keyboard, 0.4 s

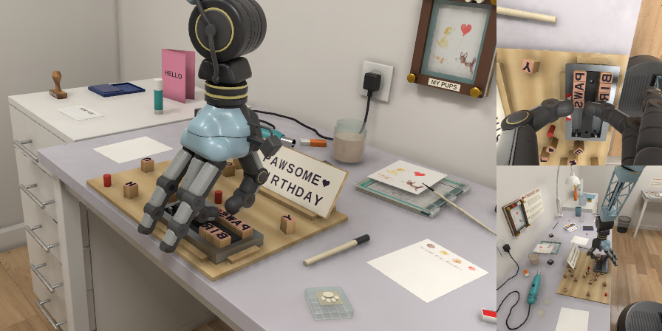R -21 360 677, 0 100 0, -75 0 -66, 15, tips 0 -21 158, 30 115 165, 0 17 160, -30 113 166. Base. Camera 399, 2 38 92, 100 -5 0

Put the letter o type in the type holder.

> r41 w10 q8 index 0 5 -4 ring 0 6 -5
